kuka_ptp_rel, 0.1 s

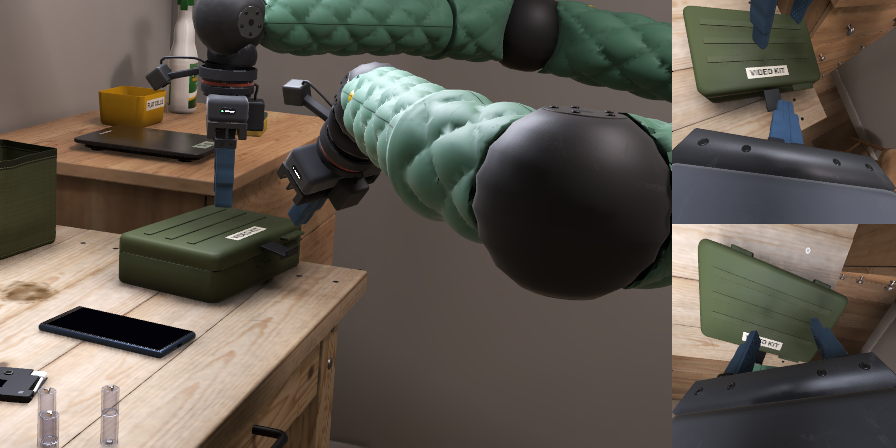R joints 97 17 -93 73 96 -91 34, 913 36 102, 0 -1 -100, 39 -92 1, 70. L joints 95 49 -95 116 70 -48 44, 797 84 99, 50 -48 -72, -56 -81 16, 0. Torso joints 496. Camera 430 1301 408, 25 -94 -24, -96 -27 7

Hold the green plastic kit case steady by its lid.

L: PTP_REL {A1 -0.12, A2 0.03, A3 -0.02, A4 0.15, A5 -0.62, A6 0.22, A7 0.03}
